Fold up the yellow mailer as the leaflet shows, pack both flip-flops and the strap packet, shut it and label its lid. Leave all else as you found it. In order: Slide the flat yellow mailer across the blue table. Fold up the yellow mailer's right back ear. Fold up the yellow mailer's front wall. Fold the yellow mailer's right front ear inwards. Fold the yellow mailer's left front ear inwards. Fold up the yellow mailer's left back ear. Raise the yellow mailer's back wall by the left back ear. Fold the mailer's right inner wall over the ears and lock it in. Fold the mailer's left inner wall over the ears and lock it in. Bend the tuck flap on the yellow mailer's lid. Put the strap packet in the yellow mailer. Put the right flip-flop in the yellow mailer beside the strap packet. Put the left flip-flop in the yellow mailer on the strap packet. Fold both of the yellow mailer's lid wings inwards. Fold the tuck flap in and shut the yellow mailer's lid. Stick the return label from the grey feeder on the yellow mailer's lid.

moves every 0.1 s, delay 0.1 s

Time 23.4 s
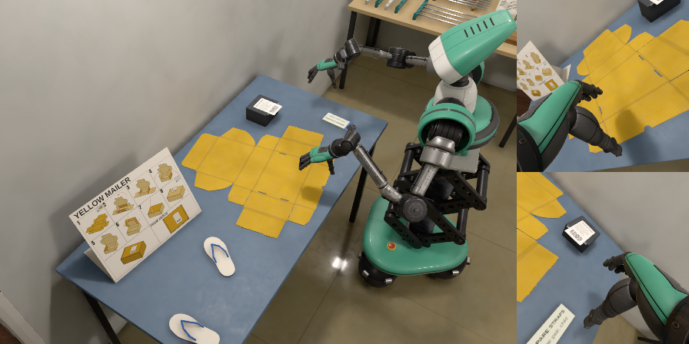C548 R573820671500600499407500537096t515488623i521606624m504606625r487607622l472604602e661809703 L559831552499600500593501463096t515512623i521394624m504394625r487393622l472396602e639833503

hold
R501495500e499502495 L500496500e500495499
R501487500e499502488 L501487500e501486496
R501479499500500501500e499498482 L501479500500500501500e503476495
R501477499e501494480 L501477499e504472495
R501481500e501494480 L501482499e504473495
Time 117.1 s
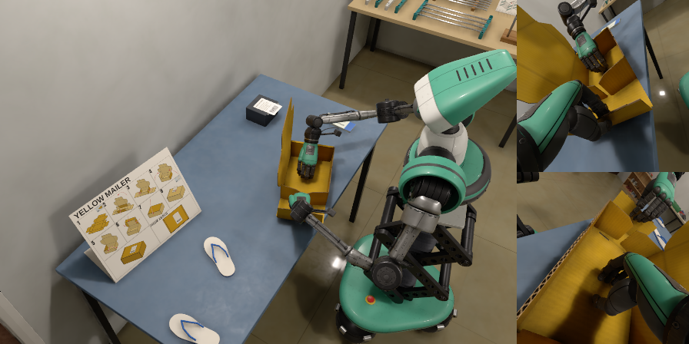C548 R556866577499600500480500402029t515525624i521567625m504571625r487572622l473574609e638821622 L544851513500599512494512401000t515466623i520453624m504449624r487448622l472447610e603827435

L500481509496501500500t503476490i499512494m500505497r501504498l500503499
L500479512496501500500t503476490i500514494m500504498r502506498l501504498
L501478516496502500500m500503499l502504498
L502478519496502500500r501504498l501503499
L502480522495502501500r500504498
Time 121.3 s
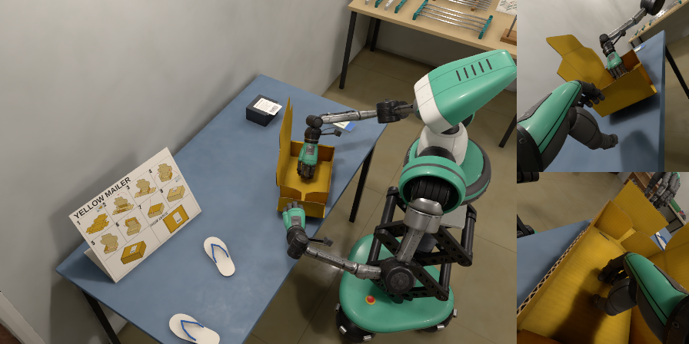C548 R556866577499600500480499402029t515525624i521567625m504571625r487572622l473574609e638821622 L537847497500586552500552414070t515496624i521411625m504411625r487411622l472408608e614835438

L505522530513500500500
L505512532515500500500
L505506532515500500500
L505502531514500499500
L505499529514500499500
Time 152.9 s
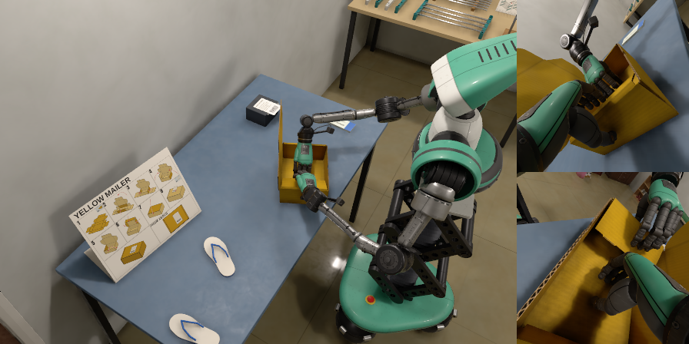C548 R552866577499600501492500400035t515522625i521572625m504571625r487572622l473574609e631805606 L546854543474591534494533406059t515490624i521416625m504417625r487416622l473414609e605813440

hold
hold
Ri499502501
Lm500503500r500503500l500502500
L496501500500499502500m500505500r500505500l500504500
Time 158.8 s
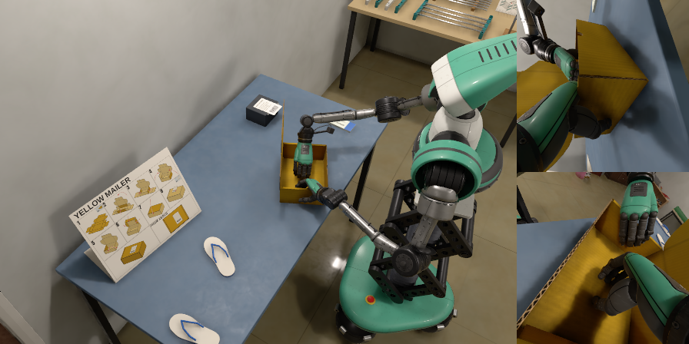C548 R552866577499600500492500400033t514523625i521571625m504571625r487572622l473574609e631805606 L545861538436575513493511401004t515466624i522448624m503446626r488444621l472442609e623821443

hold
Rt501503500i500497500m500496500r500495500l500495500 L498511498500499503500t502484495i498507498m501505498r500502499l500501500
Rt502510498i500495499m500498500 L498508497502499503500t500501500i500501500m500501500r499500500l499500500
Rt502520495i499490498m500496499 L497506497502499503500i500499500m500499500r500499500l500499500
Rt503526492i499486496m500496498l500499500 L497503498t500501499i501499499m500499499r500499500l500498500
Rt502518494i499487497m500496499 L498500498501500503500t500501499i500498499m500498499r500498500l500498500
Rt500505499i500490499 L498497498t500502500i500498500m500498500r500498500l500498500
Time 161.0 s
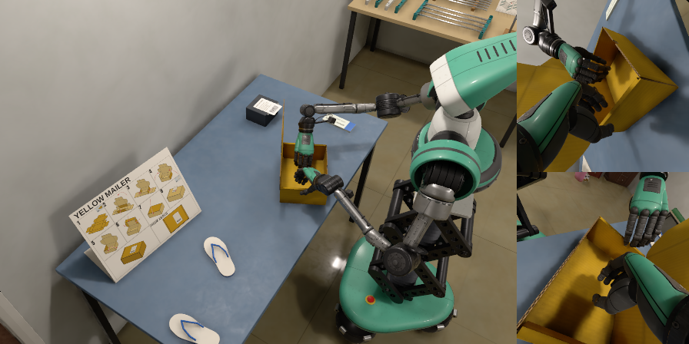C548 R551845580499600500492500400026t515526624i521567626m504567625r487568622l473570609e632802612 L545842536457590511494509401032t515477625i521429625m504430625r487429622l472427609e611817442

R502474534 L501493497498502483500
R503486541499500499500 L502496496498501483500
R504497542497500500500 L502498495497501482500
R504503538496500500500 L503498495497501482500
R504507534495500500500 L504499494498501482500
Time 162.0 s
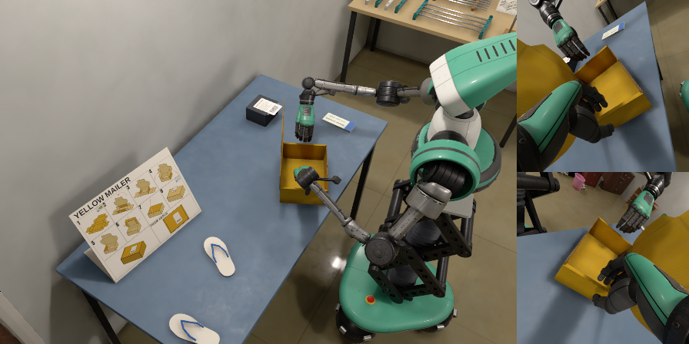C548 R554840605499600493492493401026t515526624i521567626m504567625r487567622l473570609e633796620 L548840532500600507494507400032t515477625i521429625m504430625r487429622l472427609e600814448

hold
R500503500 L500503500t500497500i500503500m500503500r500503500l500504500
R501506500 L501506500t500494499i500502500m500501500
R501508500 L501508501500500499500t500498500i500502500m500502500l500502500
R501508500 L501508501i500501500
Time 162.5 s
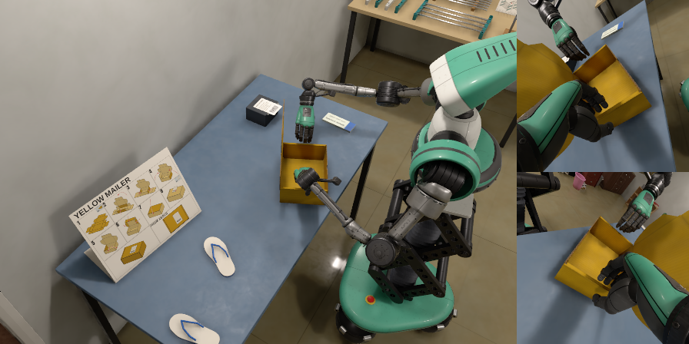C548 R554842605499600493492493401026t515526624i521567626m504567625r487567622l473570609e633796620 L549842532500600507494507400026t515473624i521432625m504431625r487432622l472430609e601814448

R501509500 L501508500t500501500i500501500
R501510500 L501510500
R500513500 L500514500
R500519500 L500518499
R500520501 L500518499m500499502
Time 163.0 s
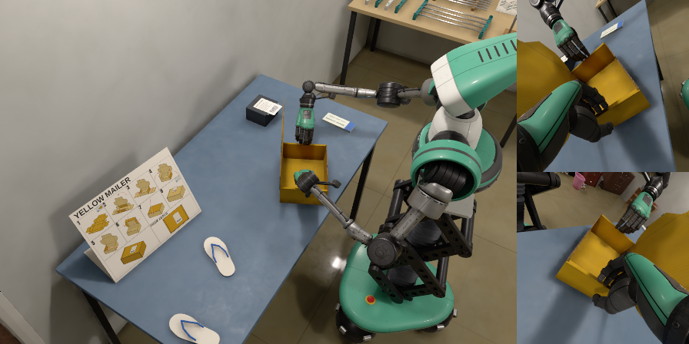C548 R554845605498600492492491401023t515526624i521565624m504565624r487567622l473570609e633796618 L549845533499600509494509401025t515473624i521433625m504434622r487432622l472430609e602815448

Ri500503501 Lm500499503
Rm500503502 Lm500498504
Ri500504502 Lm500497505
Ri500505502m499504502 Lm500497506
R500516502502501499500t500497500i501509502m499508502r500503500l500503500 Lm500496506
R500500501500504501500t500496500i501511503m499510503r500504500l500504500 L499514497m500497506
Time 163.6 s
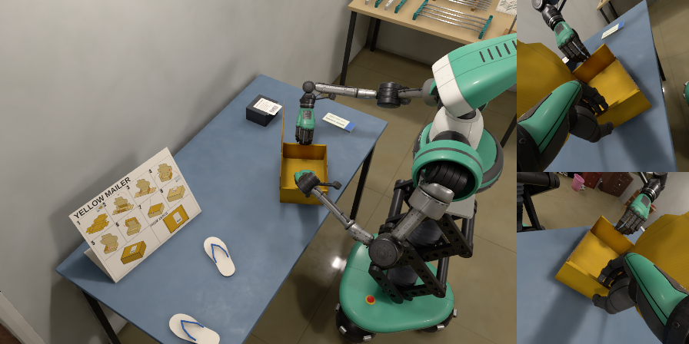C548 R554845605498600491492491401024t515526625i521565624m504565624r487568622l473570609e633797618 L549845533499599510494510401024t515473624i521434625m504435622r487432622l472430609e602815448

R499481498497508504500i501512503m500510503 L499511497i500498501m500495506
R497461495496512508500i500505501m500507501 L499508496m500494507
R497451493496514509500i500497499m500499499e525505515 L500506496i499500500m500491507
R498454492496516508500m500496499e523503513 L500507496497500499500i500501499m500490506
R497460493496517507500i500497499 Lm499491505
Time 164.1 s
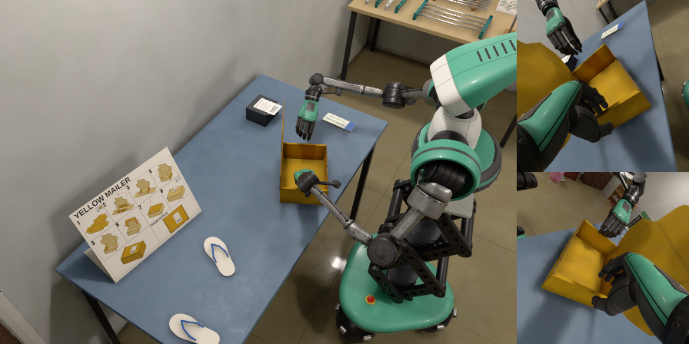C548 R553827602483598486472482406036t515523624i521573626m504574626r487571622l473574609e644801625 L549844533499600509494509401025t515473624i521432625m504434626r487432622l472430609e602815448

R496465494497518506500
R497469494498518505500 L500509499
R497472494498518505500
R496473494498518505500
R495475494499518505500 Lm500492503
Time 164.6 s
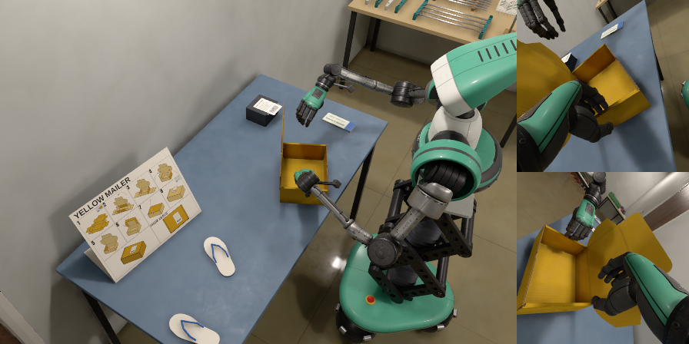C548 R552811599470595490448475419034t515522624i521572625m504572626r487571622l473574609e653803628 L549844533499600509494508401025t515473624i521433625m504434626r487432622l472430609e602814448

R495475494499518504500
R495475493499518504500
R494475493499519504500 Lm499492503
R493474493499519503500
R492473493499519503500
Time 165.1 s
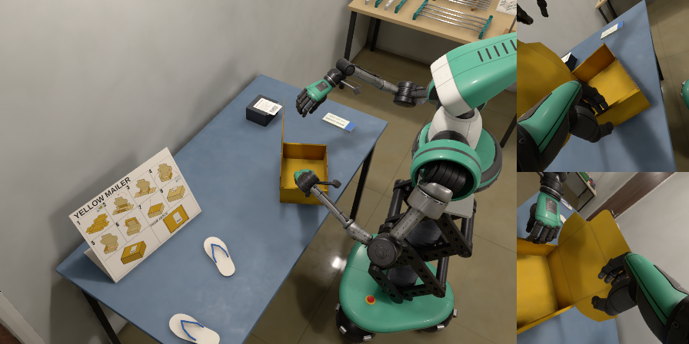C548 R549797596461592500426469441034t515522624i521572625m504572626r487571622l473574609e653803628 L549844533499600508494508401026t515473624i521433625m504433626r487432622l472430609e602814448

R491472493500519503500 Lm499492503
R490472493500519503500
R489472494499518502500
R487473494499518502500
R484476493500519502500
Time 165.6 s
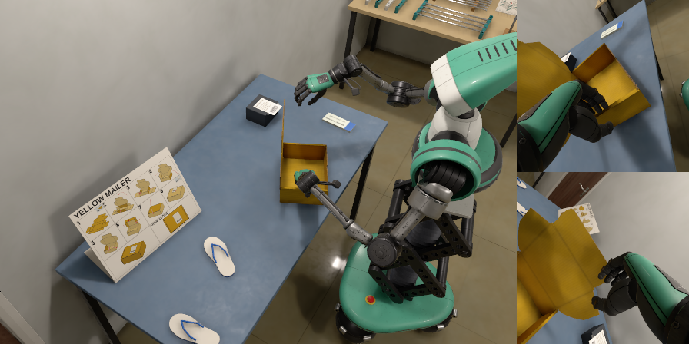C548 R545782593459590512412464469034t515522625i521572625m504572626r487571622l473574609e642799624 L549844533500600508494508401026t515473624i521433625m504433625r487432622l472430609e602814448

R481480492500519502500
R474488491500519501500 Lm500492503
R467498491500518500500
R465509491501515500500
R468518493501510500500
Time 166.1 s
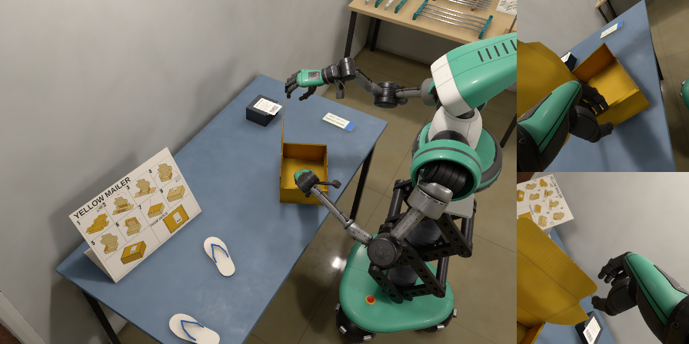C548 R530776588465590526407463503034t515522625i521572625m504572626r487571622l473574609e626793613 L549844533500600508494508401026t515473624i521433625m504432625r487432622l472430609e602814448

R480527496500505501500
R492534499
R499536501500500500500 Lm499493504
R500531502
R500519501
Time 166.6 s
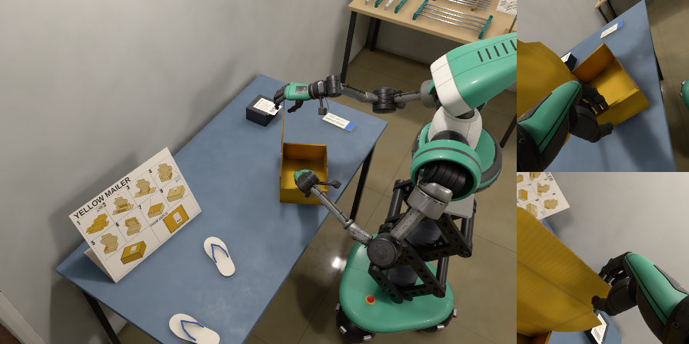C548 R526791588466590528408462507034t515522625i521572625m504572626r487571622l473574609e628799610 L549844533500600508494508401026t515473624i521433625m504432625r487432622l472430609e602814448

R499508500
hold
hold
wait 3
R497501501
hold
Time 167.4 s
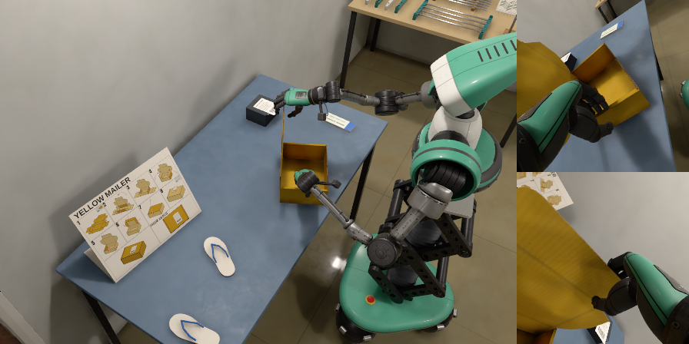C548 R526793588465590528408462507034t515522625i521572625m504572626r487571622l473574609e629800610 L549844533500600508494508401026t515473624i521433625m504432625r487432622l472430609e602814448

Lm499492504
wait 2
Rt500505500i500495500m500494500r500495500l500495500
hold
Rt500505500i500495500m500494499r500494500l500495500
Rt500505500i500495500m500494499r500494500l500495500 Lm499492505
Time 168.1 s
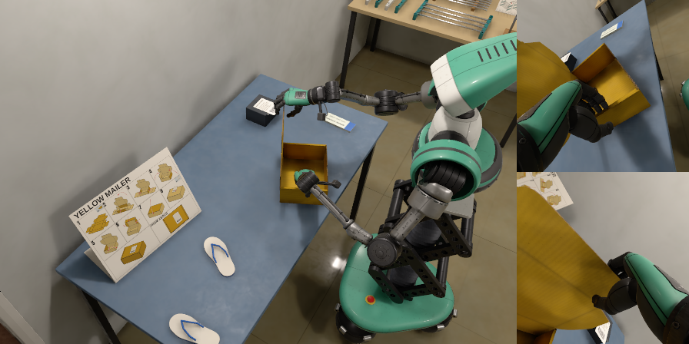C548 R526793588465590528408462507025t515527625i521567625m504566626r487567622l473569609e629800610 L549844533500600508494508401026t515473624i521433625m504432625r487432622l472430609e602814448

Rt500505500i500495500m500494500r500494500l500495500
Rt500504500i500495500m500495500r500494500l500495500
Rt500505500i500495500m500495500r500494500l500495500 Lm499492504
Rt500505500i500494500m500495500r500494500l500495500
Rt500505500i500494500m500495500r500494500l500495500
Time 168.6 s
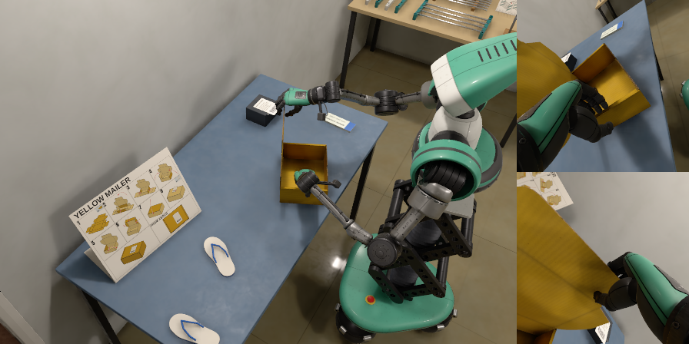C548 R526793588465590528408462507009t515534625i521559626m504557625r487557622l472561609e629800610 L549844533500600508494508401026t515473624i521433625m504433626r487432622l472430609e602814448

Rt500500499i500494500m500495500r500494500l500500499
Ri500494500m500495500r500498499l500501500
Rt501509497i499497498m500499499r501497499l500499500
Rt502521494i499492496m501498498r501496498l500499500
Rt503531488i499489494m501495497l500498500 Lm500491503
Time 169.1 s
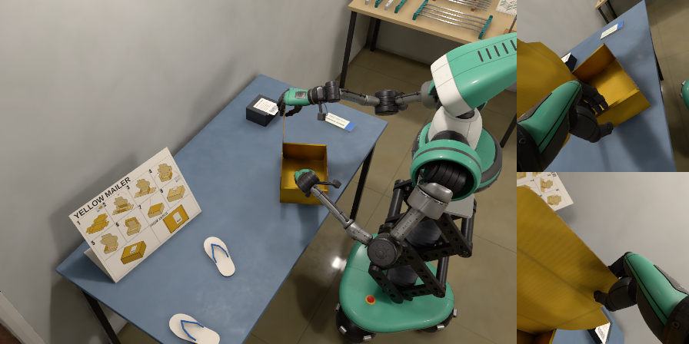C548 R526793588466590528408462507002t515535624i521551625m504552625r487554622l472560609e629800610 L549844533500600508494508401026t515473624i521433625m504433626r487432622l472430609e602814448

Rt504531486i499488494m501493496r501494497l501498499
Rr501493497l501497499
Rm500492496
Rm500493496l500498500
R500500500500501504500
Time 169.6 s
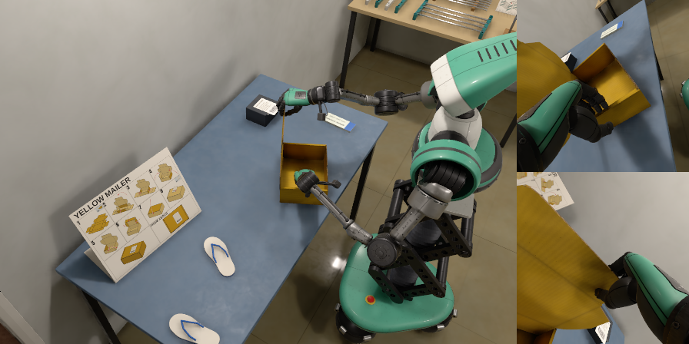C548 R526794588466590528407463506000t515538624i520550624m504552625r487554622l472560609e629800610 L549844533500600508494508401026t515473624i521433625m504432625r487432622l472430609e602814448

R501500500501501511500
R503501500501501515500
R504502500501501517500
R505502500501501517500
R505502500501500517500l501496499
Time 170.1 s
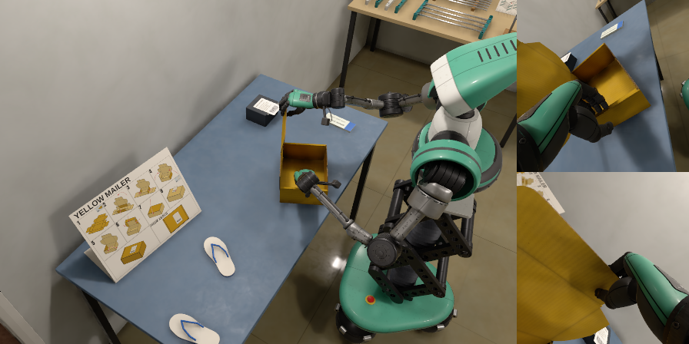C548 R527794588448580530418444506000t515538624i520550624m504552624r487554622l472561610e639807613 L549844533500600508494508401026t515473624i521433625m504432625r487432622l472430609e602814448

R505503500501500518500 Lm499492504
R506504500501501518500
R506504500501501518500
R505504500501501518500e521514495 Lm499492504
R504504500501501518500
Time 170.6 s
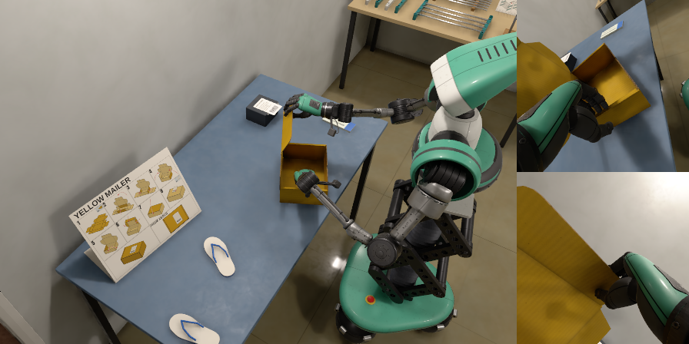C548 R530795587426560531438422504000t515537624i520550624m504552624r487554622l472561610e651815612 L549844533500600508494508401026t515473624i521433625m504432625r487432622l472430609e602814448

R504505501501501517500
R504505501501501517500
R503506501501501518500
R503506501501501518500
R503507501501501518500t505530486i499490495m500494497
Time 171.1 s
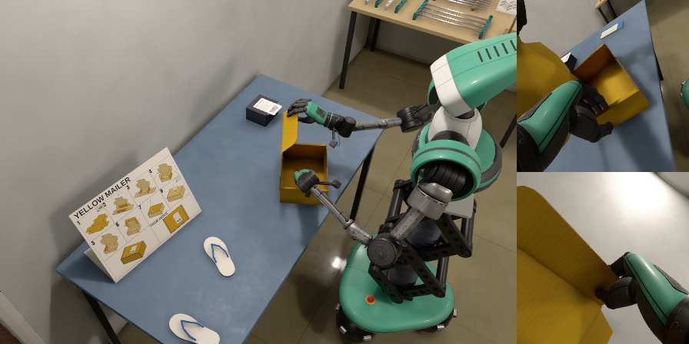C548 R533797587411532532466406502000t515537624i520550624m504552624r487554622l472561610e660821607 L549844533500600508494508401026t515473624i521433625m504432625r487432622l472430609e602814448

R502506500501501514500
R500503500500501508500
hold
hold
Rt504523491i501491497m501495498r501494497l501497499 L499508499t500504500i500497500m499488503r500497500l500497500
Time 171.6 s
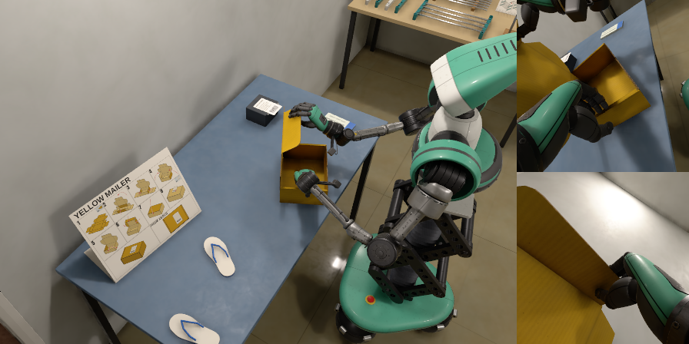C548 R533798587408521532478402501000t514538624i519551624m504552625r487554622l472561610e660821606 L549844533500600508494508401026t515473624i521433625m504433625r487432622l472430609e602814448

Rt501508498i501497499m500498499r500498499l500499500 L499507498t500509500i500491500m499481502r500491500l500492500
Rt500499500i500501500m500501500r500501500l500501500 L499507497t500514500i500486500m499476502r500489500l501490500
R498498503t500499500r500501500 L499506497t500516500i500484500m499468501r500488500l500484500
R502488512499500496500t500499500i499502500m500502500r500502500l500502500 L499500498t500514500i500487500m501488498r500487500l500486499
R507478523499500491500t500499500i499502500m500503500r500502500l500502500 L500498497m501501498r500490500
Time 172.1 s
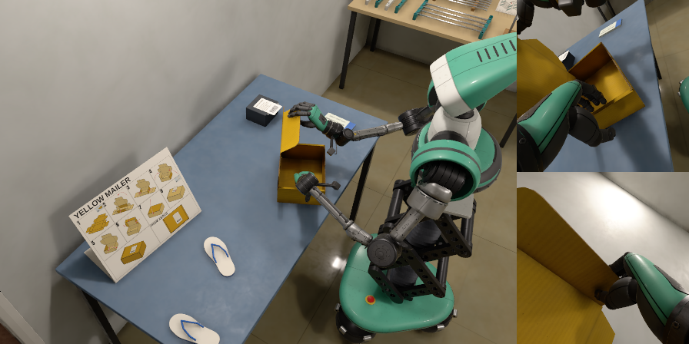C548 R533796589408524533476403502005t514533625i519553624m504554625r487556623l472563610e661821607 L548846531501600507494507400068t515492624i521414625m503403626r487416622l472410609e602814447

R510474534499500488500t501497499i499506500m500508500r500507500l500505500e510490524 L501498497m501507499
R510476543499500486500t500492499i500513500m500512500r501510499l501508500e508480538 L501499496m500505500r500499500
R509482545499500484500t501485499i501517500m500515500r501514499l501510500e507470546 L500499496
R509487543498500482500t500483500i502520501m500516501r501515499l500514500e507463547 L499497498
R511493543497501482500t500484500i502519501m500518500r500517500l499518499e509461543 L500485502
